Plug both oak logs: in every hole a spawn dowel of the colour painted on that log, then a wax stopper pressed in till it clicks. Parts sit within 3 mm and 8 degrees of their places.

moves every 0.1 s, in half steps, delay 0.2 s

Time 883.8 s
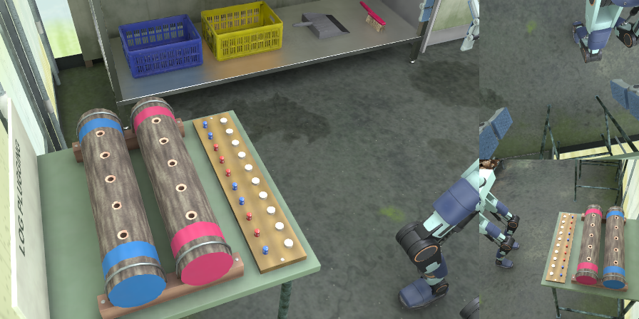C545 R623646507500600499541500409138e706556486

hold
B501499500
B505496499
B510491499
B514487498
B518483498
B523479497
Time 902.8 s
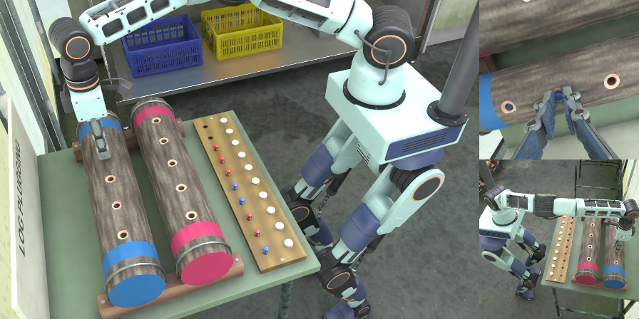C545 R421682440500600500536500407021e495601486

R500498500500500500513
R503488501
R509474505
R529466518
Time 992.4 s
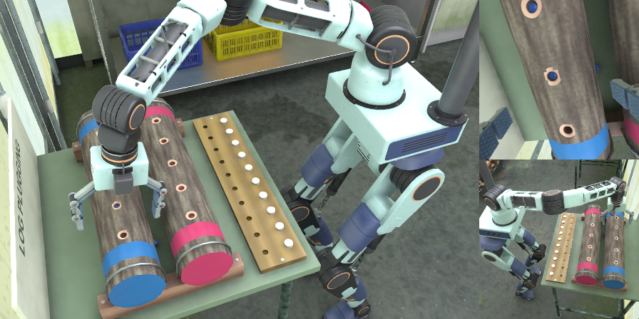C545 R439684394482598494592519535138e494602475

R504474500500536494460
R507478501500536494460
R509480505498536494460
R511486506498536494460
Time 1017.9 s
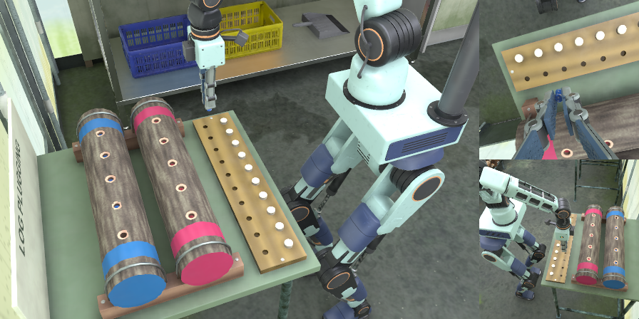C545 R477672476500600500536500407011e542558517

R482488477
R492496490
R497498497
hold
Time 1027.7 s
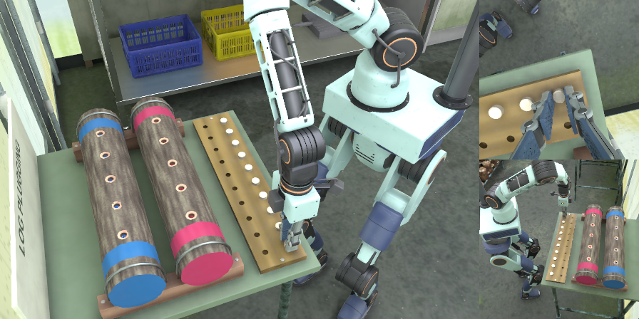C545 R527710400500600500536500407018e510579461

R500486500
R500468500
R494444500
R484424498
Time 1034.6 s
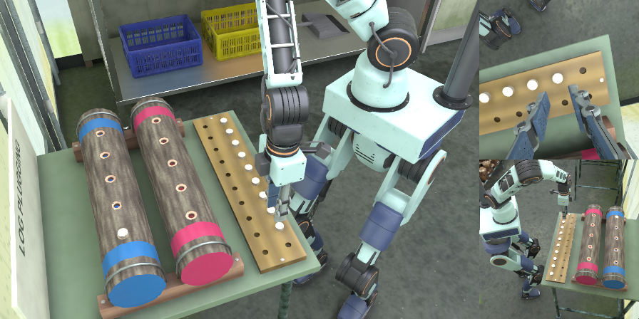C545 R522699411500600500536500407032e514571476

R500520500
R500508500
hold
hold
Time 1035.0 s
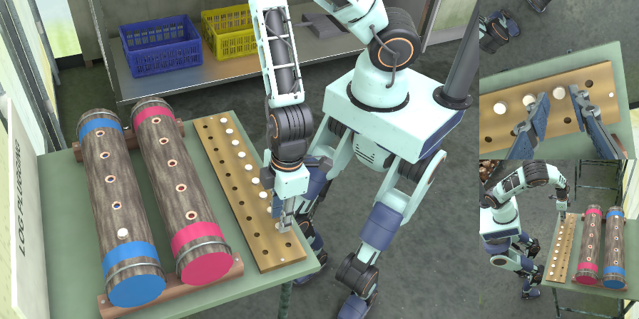C545 R523706411500600500535500406032e511574473

hold
R498508501
R498516501
R500516500
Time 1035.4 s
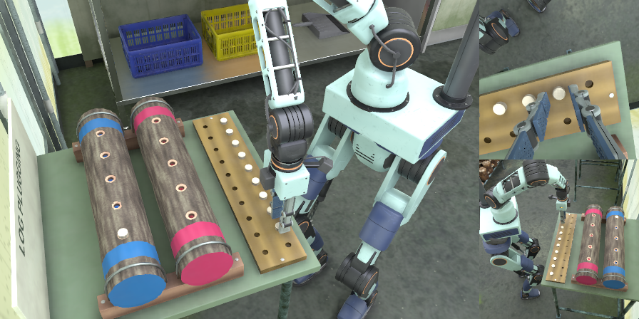C545 R523707412500600500536500407032e511575473

R500512500
hold
R500502500
R500500500500500500468
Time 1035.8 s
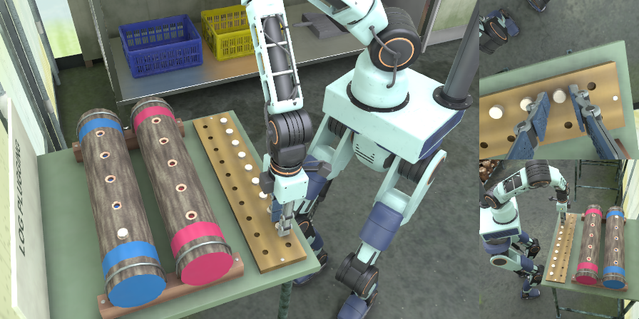C545 R523710412500600500536500407032e510576472

hold
hold
hold
hold
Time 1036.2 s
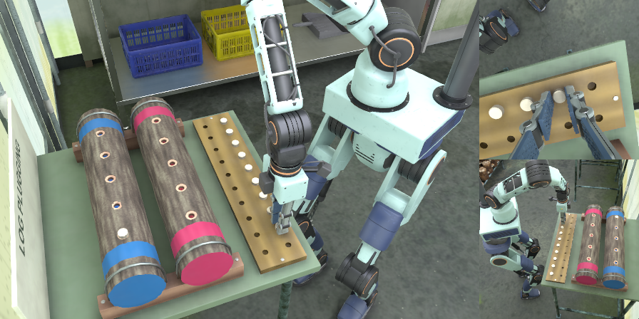C545 R523710412500600500536500407019e510576472

hold
hold
hold
R500488500
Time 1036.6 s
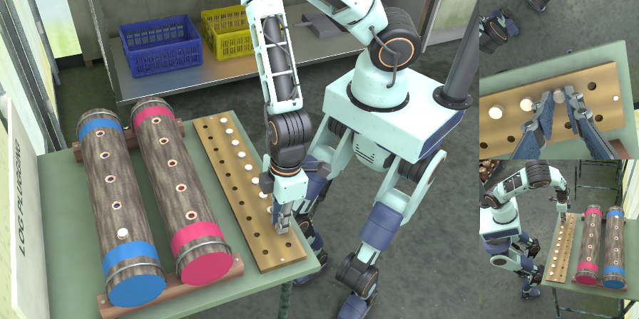C545 R523710412500600500536500407018e510576472

R497470499
R488448496
R473432492
R451424486
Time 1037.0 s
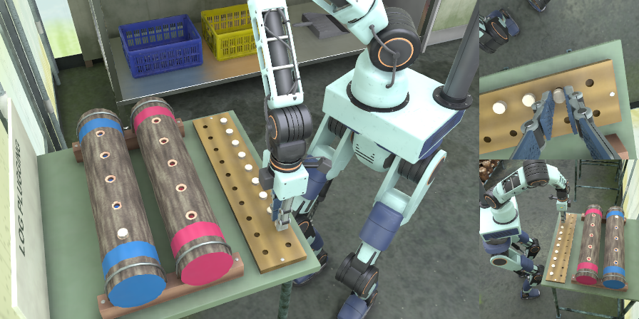C545 R522704411500600500536500407018e512573475

R435426479
R423430476
R416438474
R413444473
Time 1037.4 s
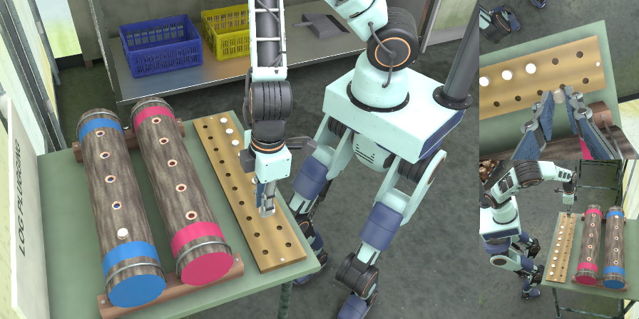C545 R508687407500600500536500407018e515571482

R411450472
R408458471
R409466473
R421486476
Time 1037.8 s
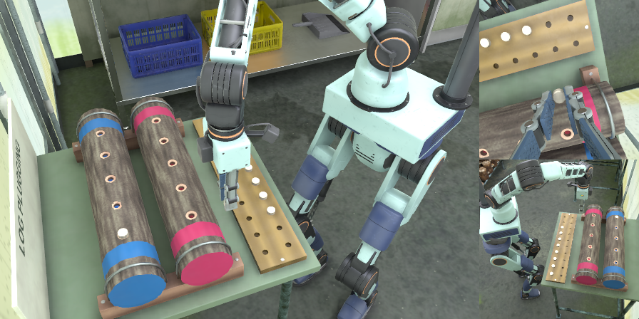C545 R489676401501600500536500407018e511575481

R439504482
R463516489
R485520495
R497514497
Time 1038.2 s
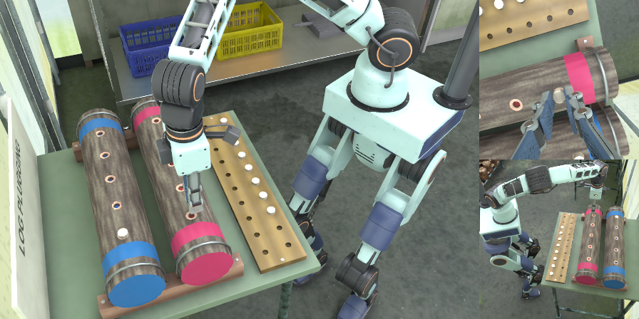C545 R475676397501600500536500407018e506581476

hold
hold
hold
R501504502
R501510502
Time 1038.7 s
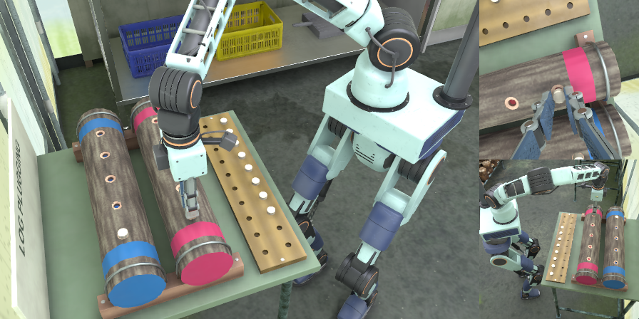C545 R475677397500600500536500407018e506582475

R500514500
R500516500
R500520500
R500522500
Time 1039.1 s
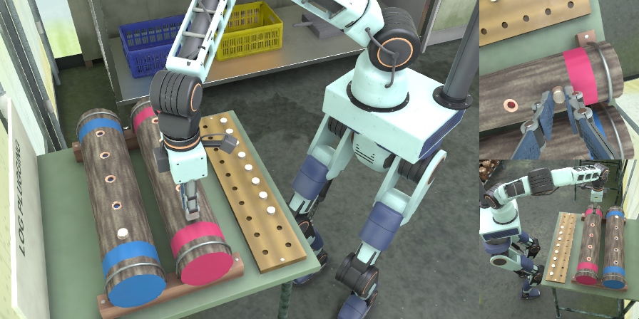C545 R475680397500600500536500407018e505583475

R500528500
R500534500
R500536500
R500534500
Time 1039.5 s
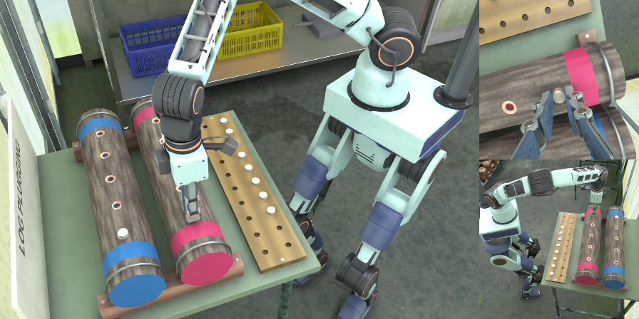C545 R475681397499600500536500407018e505583475

R500524500
R500512500
R500504500
R500496500
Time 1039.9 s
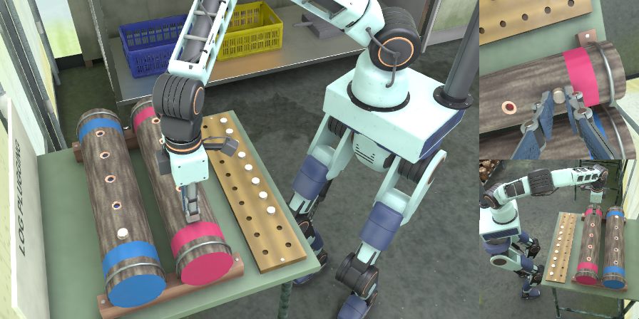C545 R475681397500600500536500407018e505583475

hold
hold
R500496500500500500511
hold
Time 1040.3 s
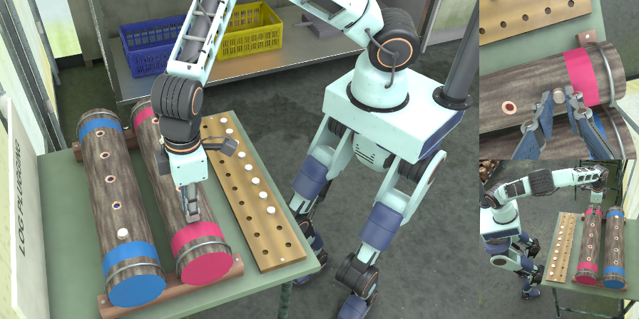C545 R475681397500600500536500407018e505583475

hold
hold
R500494500500500500503
R502482499
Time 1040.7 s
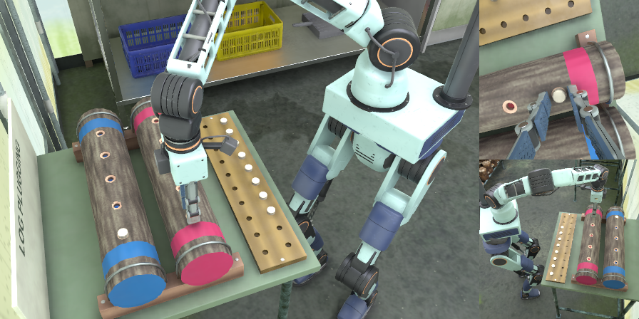C545 R475681397500600500536500407029e505583475

R515478509
R538482523
R558498536
R572522544
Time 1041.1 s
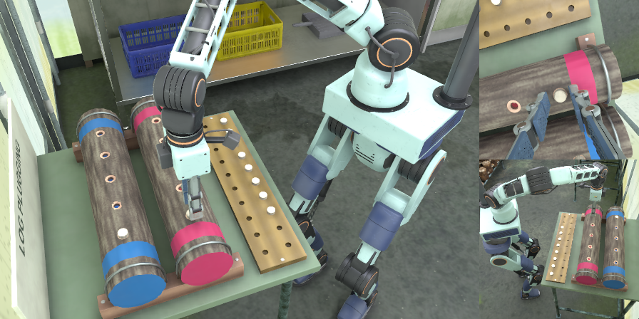C545 R479677399500600500536500407032e508579478

R577540546
R577548546
R575552545
R573556546
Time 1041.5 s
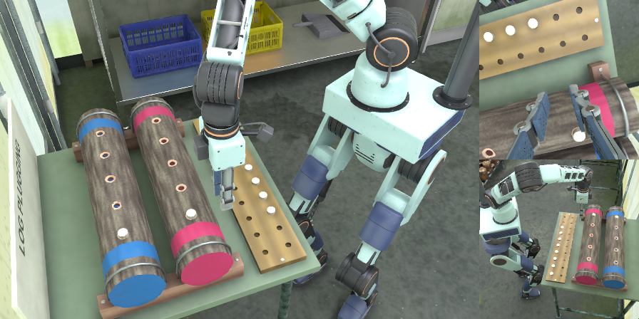C545 R495684409499600500536500407032e513573486

R570558543
R567560542
R558556535
R546550527
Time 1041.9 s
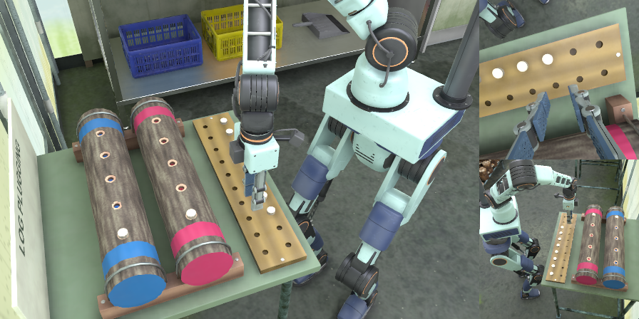C545 R511696419499600500536500407032e516570487

R531540517
R516530508
R506518504
hold
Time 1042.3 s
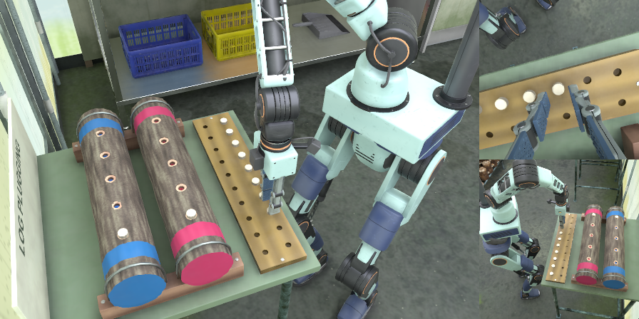C545 R518706423500600500535500407032e514571484

hold
hold
R499510498
R499518498
R497516499
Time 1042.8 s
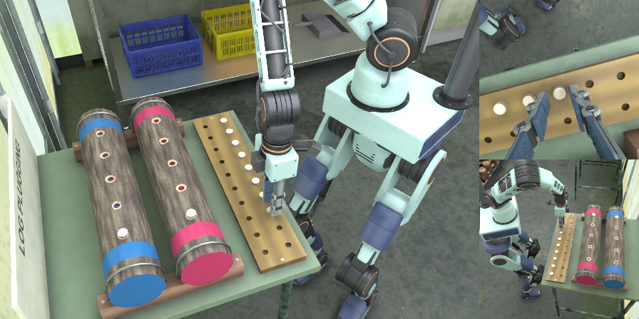C545 R518707423500600500535500407032e513572483

R500512500
hold
R500502500
hold
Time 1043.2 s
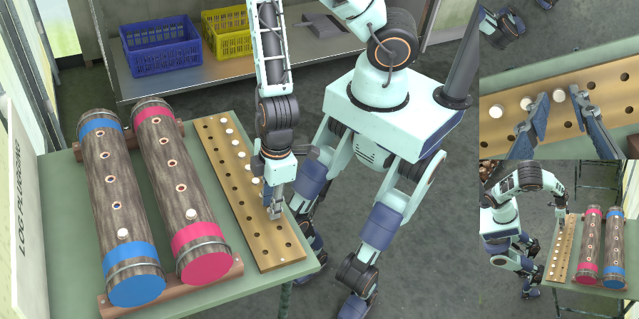C545 R518710423500600500536500407032e512574482

R500500500500500500468
hold
hold
hold
hold
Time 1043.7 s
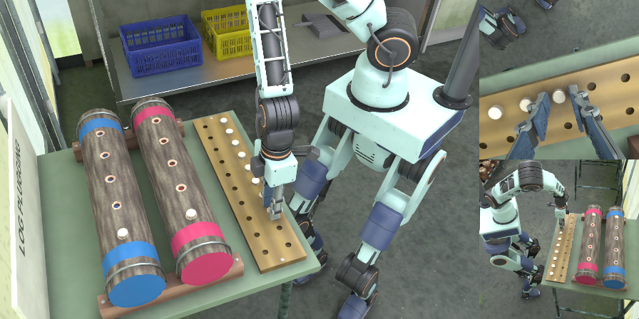C545 R518710423500600500536500407021e512574482

hold
hold
hold
hold
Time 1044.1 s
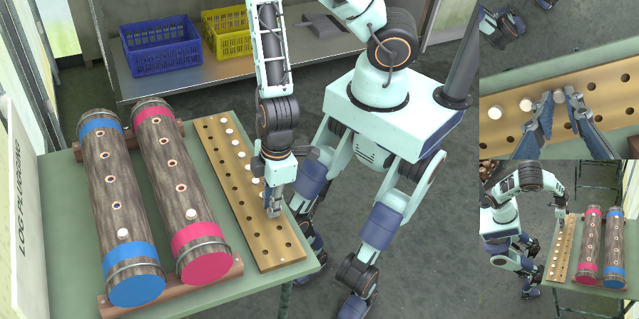C545 R518710423500600500536500407018e512574482

hold
R500486500
R498468501
R494444500
R486424497
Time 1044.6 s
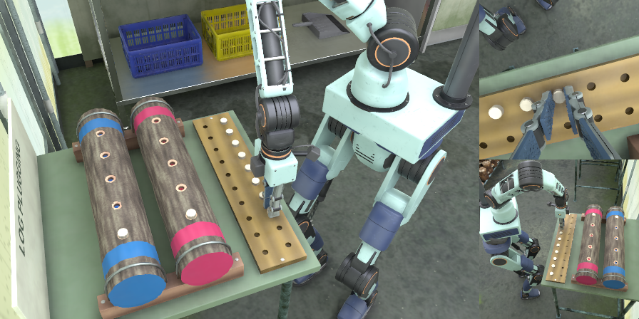C545 R518708423500600500536500407018e513572483

R466414492
R446414485
R426424483
R414438479
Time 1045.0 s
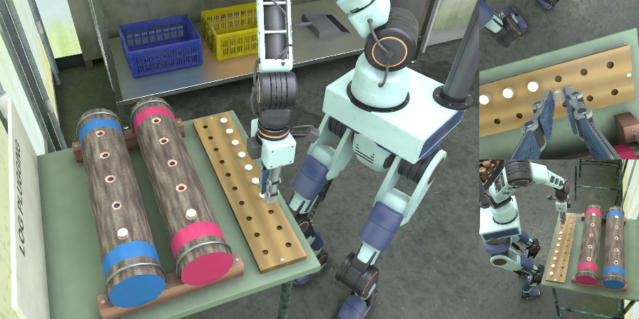C545 R513691422500600500536500407018e521566492

R406452476
R399462475
R397470476
R397476476
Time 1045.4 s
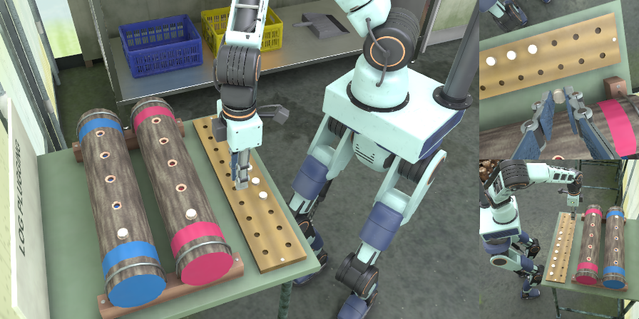C545 R494678417501600500536500407018e517570492

R396482474
R393486473
R394490474
R394494474
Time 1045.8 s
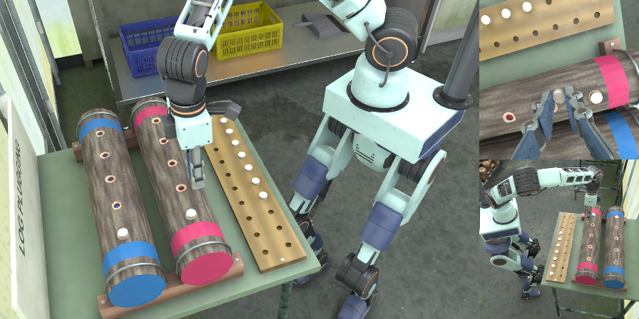C545 R471673411501600500536500407018e508579485

R394500474
R397506476
R413514478
R432520483
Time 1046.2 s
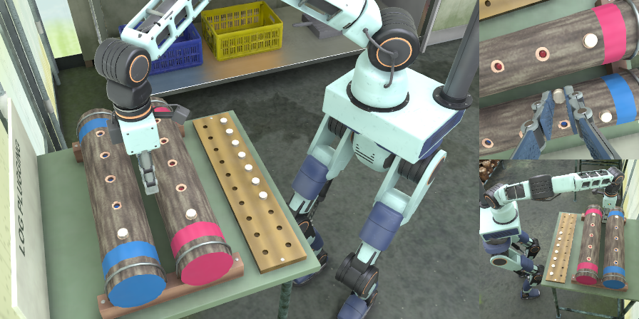C545 R448672406501600500536499407018e500592473

R457522490
R479522496
R493514499
hold
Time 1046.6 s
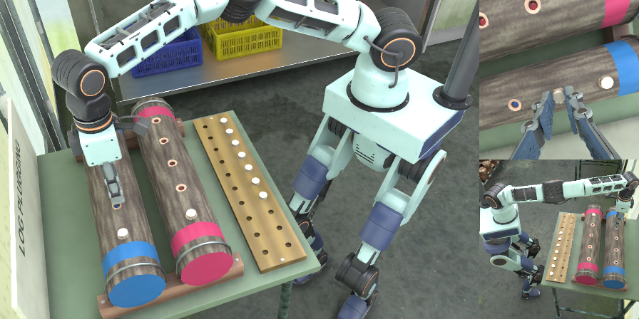C545 R436677403501600500536500407018e497600465

hold
hold
hold
R499504498
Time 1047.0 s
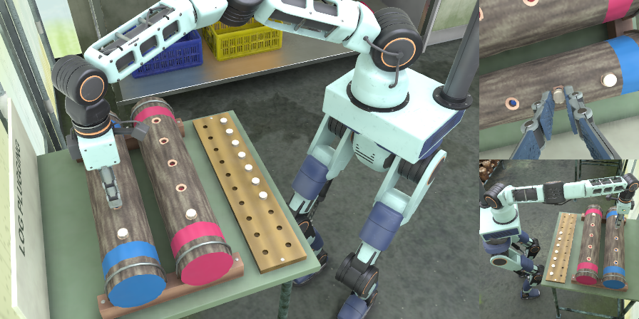C545 R435678403500600500536500407018e497600465

R500510500
R500516500
R500516500
R500520500
R500522500
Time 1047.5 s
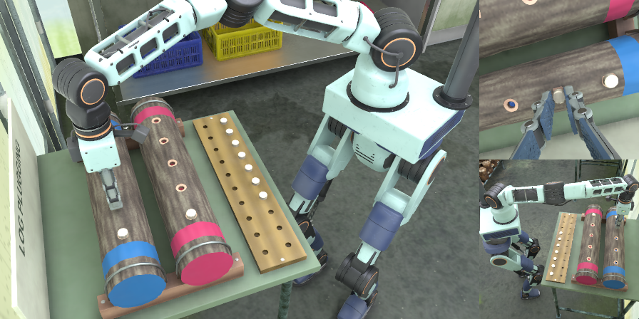C545 R435680403500600500536500407018e497602465

R500528500
R499534498
R499534498
hold
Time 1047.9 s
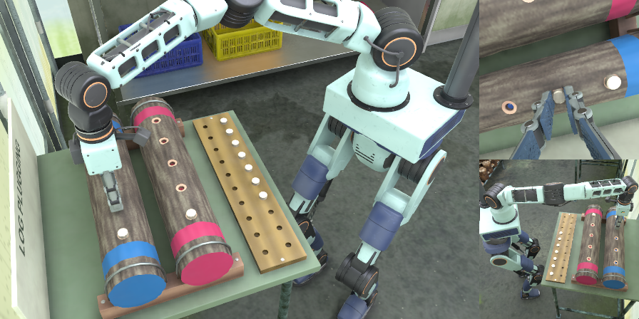C545 R435681403499600500536500407018e497602465

R499524498
R499512498
R499504498
R499498498
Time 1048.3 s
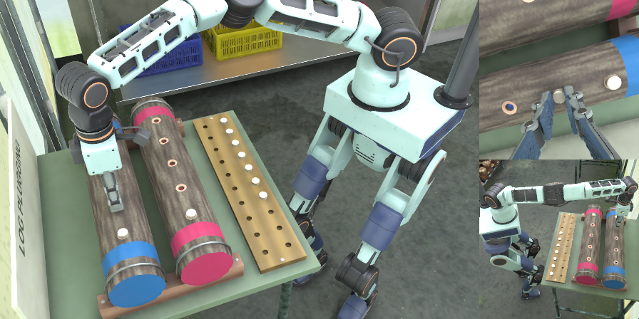C545 R435681403499600500536500407018e497602465

R499496498
hold
hold
R499496498500500500511
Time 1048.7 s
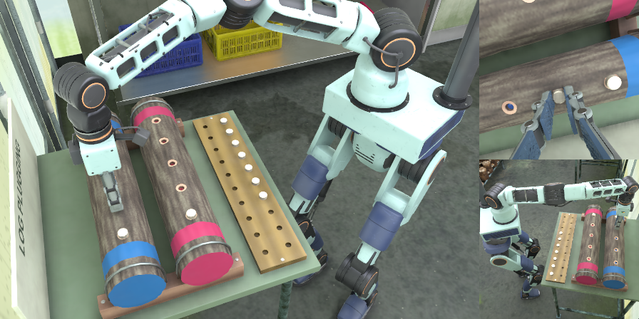C545 R435681403500600500536500407018e497602465

hold
hold
hold
R503494501500500500503
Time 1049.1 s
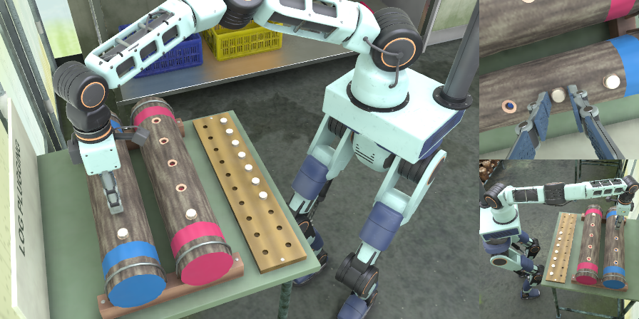C545 R435681402500600500536500407029e497602465

R505482502
R522474511
R550472521
R573478530
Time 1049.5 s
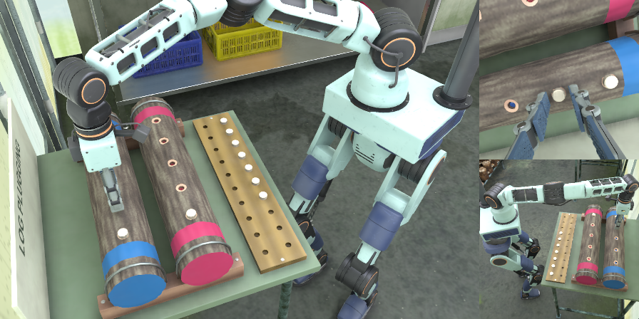C545 R437678403500600500536500407032e498599467

R589488537
R597498540
R599504541
R599508539
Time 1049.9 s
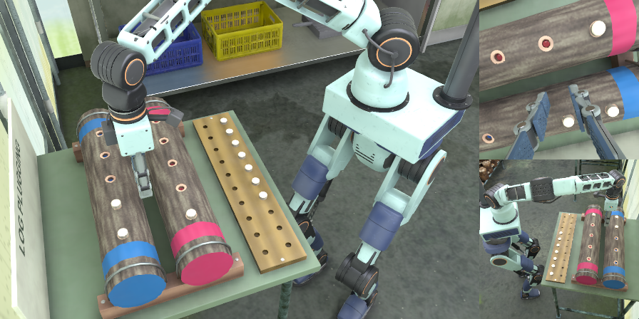C545 R455674411499600500536500407032e504585483

R599510539
R599514539
R599518539
R594524539
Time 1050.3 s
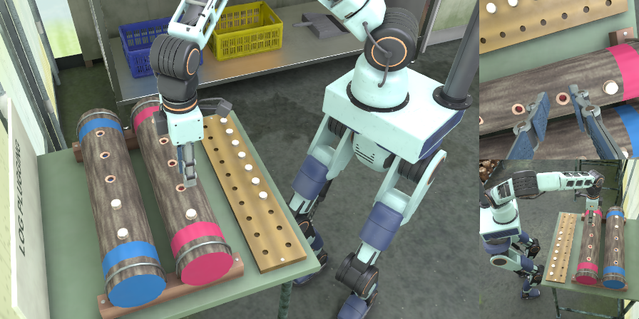C545 R477677420499600500536500407032e513574494

R594528539
R591536536
R587546533
R578558531
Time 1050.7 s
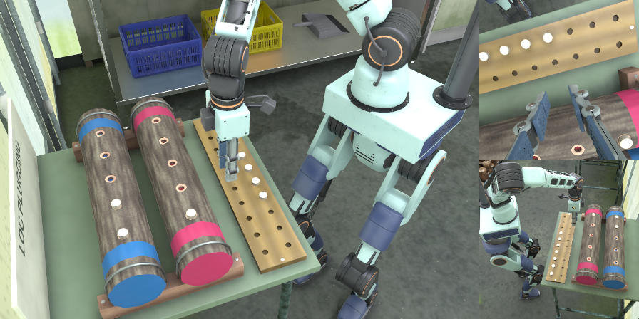C545 R498683428499600500535500407032e522567500

R563570526
R546574518
R526570511
R513556505
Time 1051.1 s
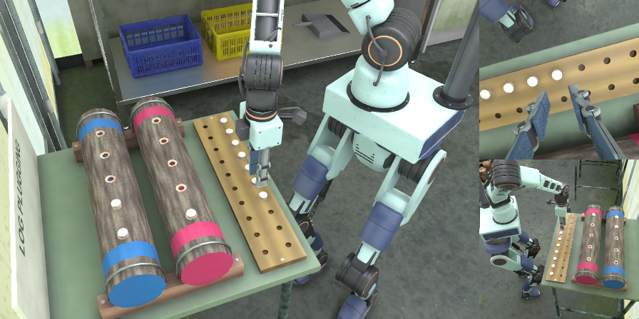C545 R512697434500600500535500407032e522566497

R505536502
R502520499
hold
hold
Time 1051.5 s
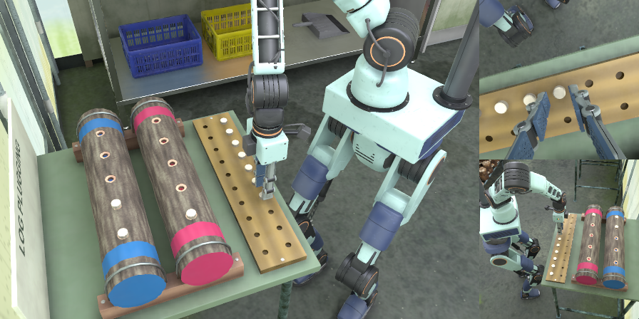C545 R514706435500600500535500407032e517571494

R498500501
hold
R500504500
R500512500
R500518500
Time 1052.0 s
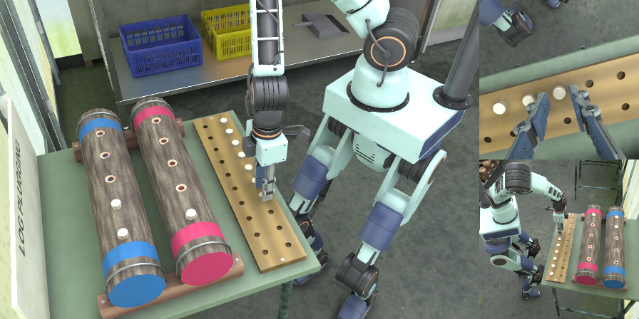C545 R514707435500600500535500407032e516571493

R500516500
R498510501
hold
R500500500
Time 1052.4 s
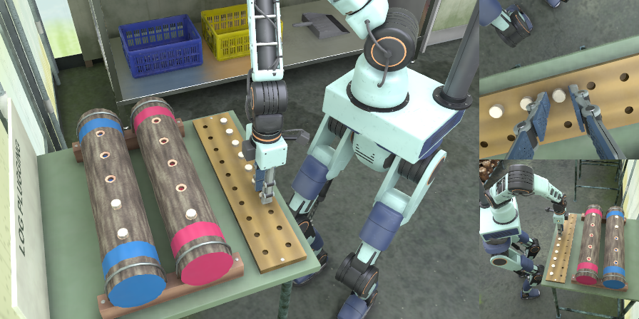C545 R514710435500600500536500407032e514573492

R502498499500500500468
hold
R500500500
hold
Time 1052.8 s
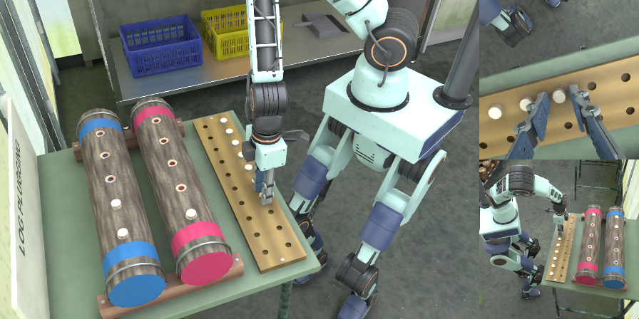C545 R514710435500600500535500407025e514573492

hold
hold
hold
hold
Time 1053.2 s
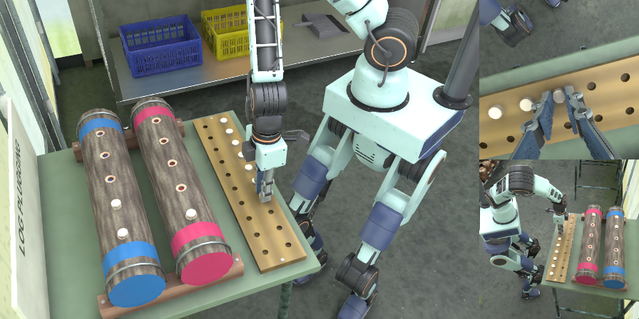C545 R514710435500600500536500407018e514573492

R500488500
R497472499
R488448496
R474432489
